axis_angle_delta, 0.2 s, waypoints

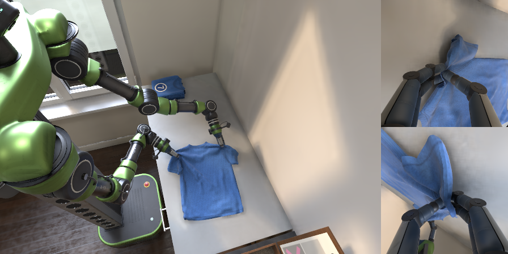R 408 40 838, 56 -24 -79, -40 76 -51, 0, tips 0 -4 141, 12 6 144, -12 7 145. L 679 41 839, 26 -44 -86, -17 -90 41, 0, tips 0 5 142, 12 -7 145, -12 -7 145. Base. Camera 342 -490 1925, 15 54 -83, 97 -25 1

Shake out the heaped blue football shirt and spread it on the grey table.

right position: -0.2 0.9 -0.8; rotation: -0.05 -0.22 0.97 1.3; thumb: 0.0 1.3 -0.7; index: 0.0 -1.0 -0.4; middle: 0.0 -1.2 -0.5
left position: -0.2 0.9 -0.8; rotation: 0.37 -0.64 0.67 1.1; thumb: 0.0 -1.3 -0.7; index: 0.0 1.2 -0.6; middle: 0.0 1.0 -0.5
base: 0.0 0.0 0.0
